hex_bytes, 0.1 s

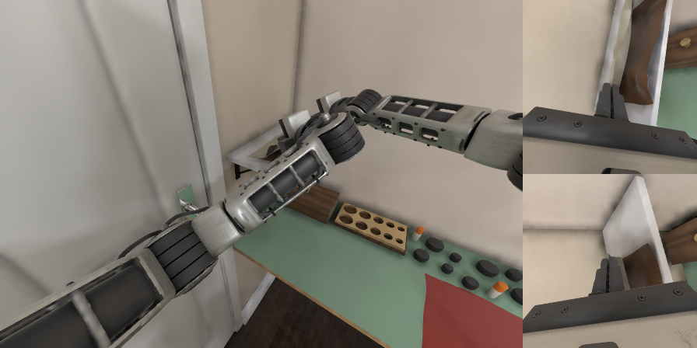R 175 214 631, -25 41 88, 41 87 -29, 2. L 56 214 461, -28 42 86, 41 87 -29, 2. Base. Head 0 34. Camera 617, 0 56 83, 100 0 0

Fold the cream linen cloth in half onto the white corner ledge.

80C84C7F1800800800FFF80584A7EE800800800FFF800800800800800
